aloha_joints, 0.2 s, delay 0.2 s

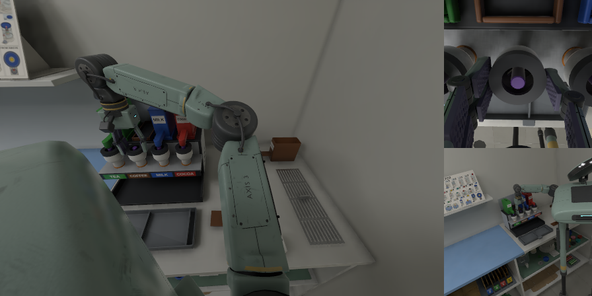R joints -40 114 -82 74 -69 103 -107, 320 563 225, 0 3 -100, 70 -71 -2, 57. Torso joints 603. Base. Head 42 38. Camera 219 56 546, 59 53 -61, 67 -74 0
[-0.696, 1.988, -1.428, 1.286, -1.209, 1.789, -1.867, 0.47, 0.603, 0.000, 0.000, 0.000, 0.732, 0.663]

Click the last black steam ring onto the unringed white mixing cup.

[-0.703, 1.993, -1.429, 1.271, -1.198, 1.809, -1.872, 0.40, 0.602, 0.000, 0.000, 0.000, 0.732, 0.663]
